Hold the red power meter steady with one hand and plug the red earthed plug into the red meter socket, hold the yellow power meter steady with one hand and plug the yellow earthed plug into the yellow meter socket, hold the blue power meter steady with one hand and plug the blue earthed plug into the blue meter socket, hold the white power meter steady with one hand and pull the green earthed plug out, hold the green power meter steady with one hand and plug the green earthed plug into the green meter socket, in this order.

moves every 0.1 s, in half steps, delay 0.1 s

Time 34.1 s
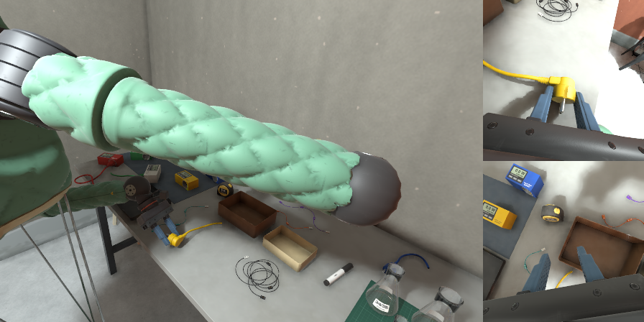C526 R496626471499590545599506490046e547547333 L454660423563568461448500415035e297654450

R469464450521482519500 L495404516502502496500e530494528
R465460444523480521500 L494394528508506494500e537488544
R465460444521480523500 L492394540517510491500e536482562
R461460450519480525500 L489400557525514485500
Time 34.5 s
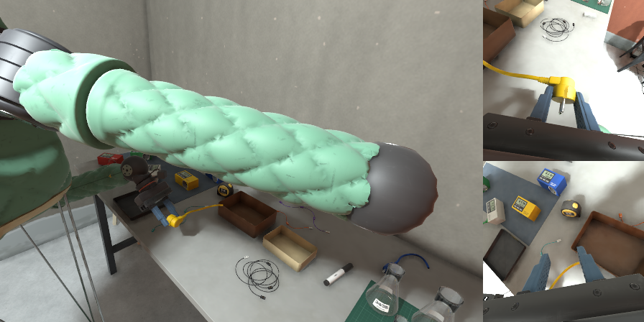C526 R489619460480580556598521506046e544535316 L453639427564567463445506416035e303652459

R456460459518480527500 L488412573531518480500
R451464479518480527500 L487430585536522476500
R446468497518480527500 L484446597538524472500
R441474516516480527500 L484466601536524470500
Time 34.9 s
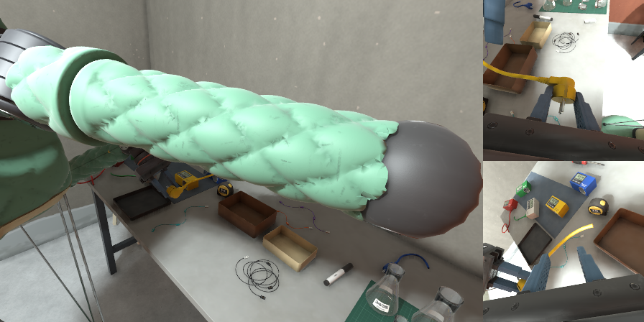C526 R480611453456566561590537524046e542529309 L450622444569565470437534430035e300642480

R436480530512482529500 L484476601534524468500
R431488540510482529500 L484480601534524466500e434450562
R431492544510482527500 L484482595532524466500
R439496542509484523500 L485480581528520470500
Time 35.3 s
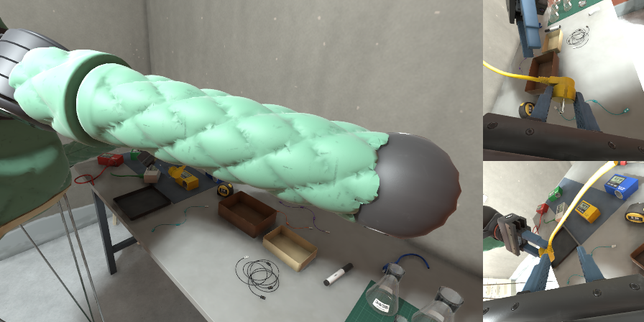C526 R467608461436549559576552539046e545540319 L447617467579555472438565455035e285630495

R450498535507488516500 L488480567522516473500
R460500524505494510500 L491480546513510481500
R475500515502498506500 L492484528509506489500
R486498505 L495490512
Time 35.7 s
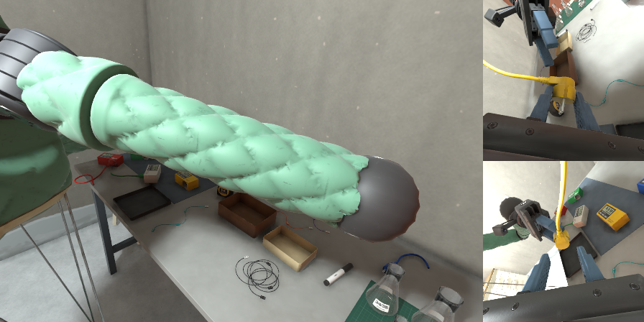C526 R458608468427538556567558547046e546549327 L446614480584545470447580471035e278624501

hold
hold
hold
R492502506
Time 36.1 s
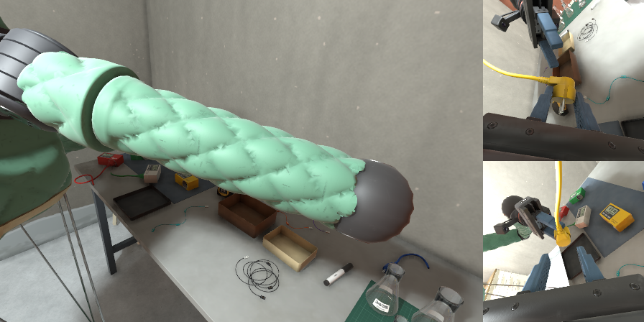C526 R457608468426538556566559547046e546549328 L445613481584545470448581473035e278623501

R485504511502498498500e504510526
R475508517e504520536
R469512522500498500500
R464516524 L496496498
